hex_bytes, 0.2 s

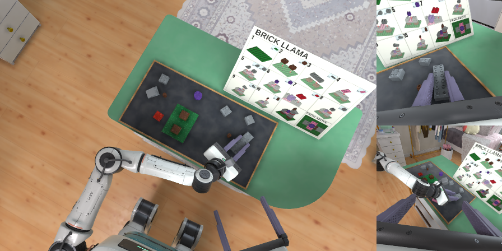R 144 818 -93, -22 61 76, 96 0 28, 128. L 198 1044 123, 61 58 54, 66 0 -75, 30. Camera 1877, -1 98 18, 100 1 0

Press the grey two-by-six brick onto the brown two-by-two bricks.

8008008008008008000008397F87CC800800800FFF
